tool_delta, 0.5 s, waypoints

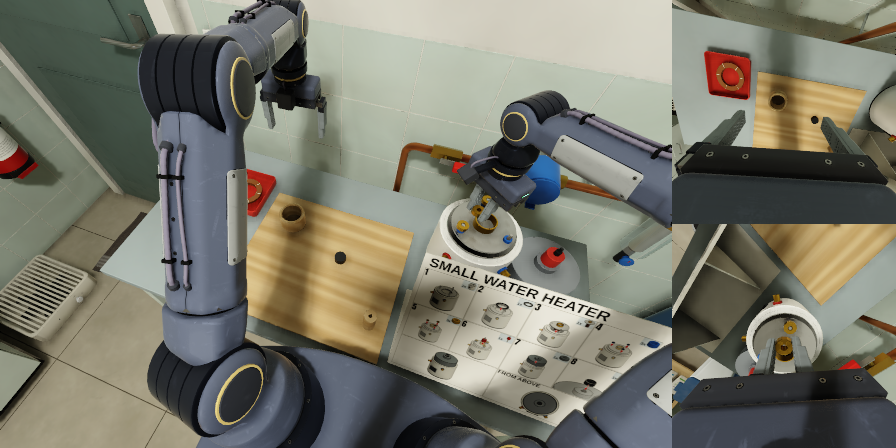R 289 540 402, -1 100 0, -48 -1 88, 23. L -90 500 607, 0 100 0, 96 0 -27, 110. Base. Head 20 56. Camera 811, 0 83 56, 100 0 0

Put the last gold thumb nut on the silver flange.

R430441497500500451488 L500500500500500499500 B500500500 E499500
